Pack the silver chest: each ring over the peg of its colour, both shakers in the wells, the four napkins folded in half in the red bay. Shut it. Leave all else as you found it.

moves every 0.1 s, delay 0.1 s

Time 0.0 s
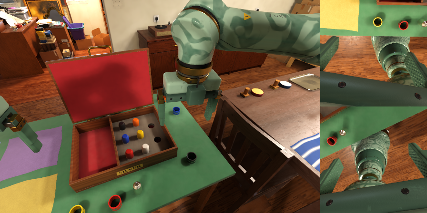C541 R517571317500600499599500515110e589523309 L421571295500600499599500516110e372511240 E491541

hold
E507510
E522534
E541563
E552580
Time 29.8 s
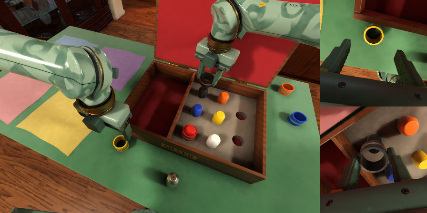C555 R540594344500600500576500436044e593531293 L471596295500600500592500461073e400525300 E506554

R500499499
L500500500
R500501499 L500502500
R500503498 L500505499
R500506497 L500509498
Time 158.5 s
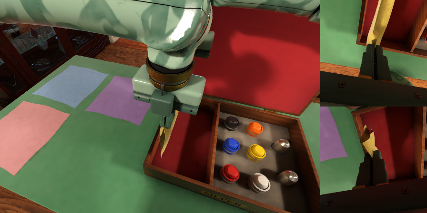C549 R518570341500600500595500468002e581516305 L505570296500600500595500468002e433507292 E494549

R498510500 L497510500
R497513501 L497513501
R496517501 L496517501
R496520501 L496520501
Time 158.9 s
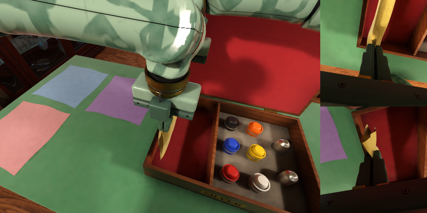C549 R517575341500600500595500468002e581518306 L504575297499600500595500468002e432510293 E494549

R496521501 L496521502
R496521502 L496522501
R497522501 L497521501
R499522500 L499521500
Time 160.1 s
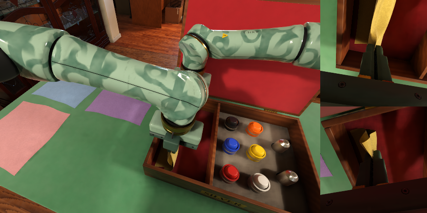C549 R524600339499600500595501468002e587532306 L511600295498600500595502468002e441526298 E494549

R515515494501500502500 L515515495501500502500
R514514495501500502500 L514514495501500502500
R514514494500500503500 L514515494501500502500
R515515494500500503500 L515515494501500502500
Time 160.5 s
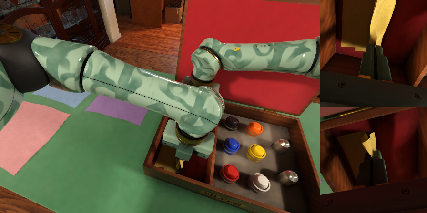C549 R530607337495600502595505468002e595536303 L518607293495600501595505468002e450530298 E494549

R515515494501500502500 L515515495501500502500
R514515494501500502500 L514514495501500502500
R512513495 L512513496
R511511496501500501500 L510510496501500501500
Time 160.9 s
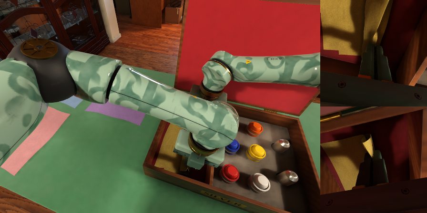C549 R536614335492600503594509468002e602540300 L524614291491600502594509468002e459534297 E494549

R508507497501500501500 L508507497
R505505498 L506505498
R502502499
R501500499 L500501499
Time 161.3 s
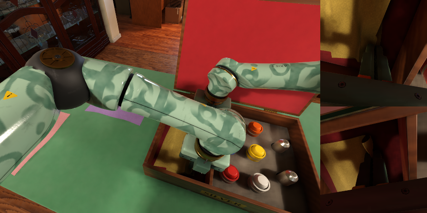C549 R539617334491599503594510468002e605542297 L527617290491600503594510468002e464537296 E494549

R500499499
hold
R500500500500500500524 L500499500500500500524
hold
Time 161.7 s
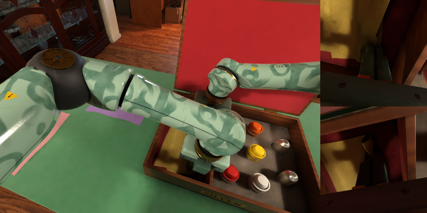C549 R540617334491600503594510468002e605542297 L527617290491600503594510468002e464537296 E494549

hold
hold
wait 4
R500495499 L500496499
R500491499 L501491499
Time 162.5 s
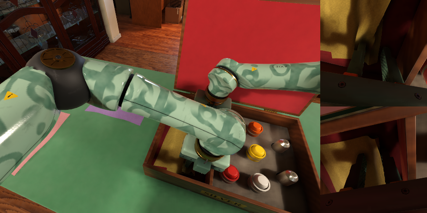C549 R540617334491600503594510468026e605542297 L527617290491600503594510468026e464537296 E494549

R500486499 L501486499
R500482499 L501482499
R500477500 L500478500
R499474500 L498474500
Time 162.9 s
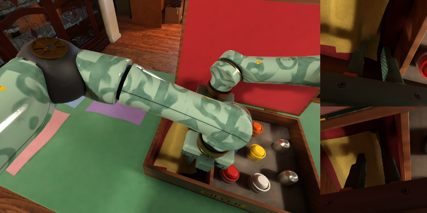C549 R540610334491599503594510468026e606539297 L527610290491600503594510468026e463533295 E494549

R497472501499500499500 L497472500500500499500
R495473502499500497500 L495473501499500497500
R494473502498500495500 L494473501499500496500
R493474502498500495500 L494474502499500495500
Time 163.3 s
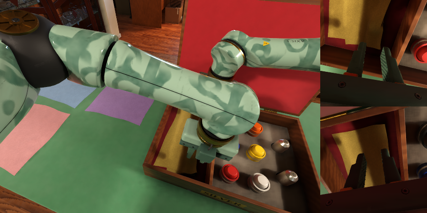C549 R538599334493600502594507468026e605533297 L526599290494600502594507468026e460525296 E494549

R494477501499500496500 L494477501499500496500
R495481501499500497530 L495481501498500497530e488495501
R497485501499500498500 L497486501e491498501
R498490501 L497491500
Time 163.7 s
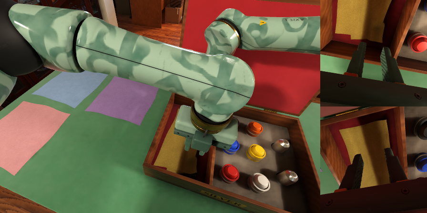C549 R536590335499600500595501468051e600527300 L524590291499600500595501468039e453521296 E494549

R499495500500500499500 L499494500
hold
hold
hold
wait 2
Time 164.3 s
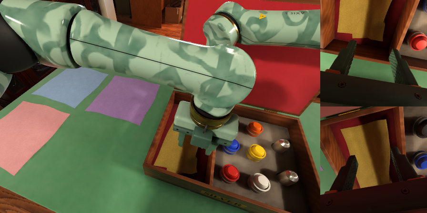C549 R536588335500600500595500468056e599525300 L523588291499600500595501468056e452520296 E494549

L500505499500500499494
L501511498
L502518498
L504522498
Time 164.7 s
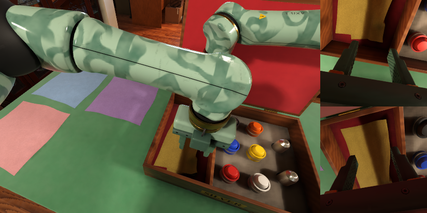C549 R536588335500600500595500468056e599525300 L523591291500600500595500468050e452521296 E494549

L504525498
L503524498
L502519499
L502513499
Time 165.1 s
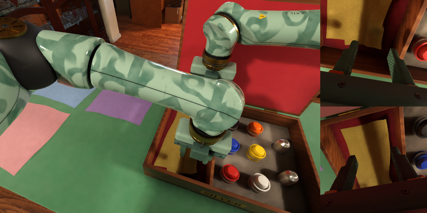C549 R536588335500600500595500468056e599525300 L525601290500600500595500468050e454528297 E494549

L501507499
hold
hold
hold
L500499500500500500492
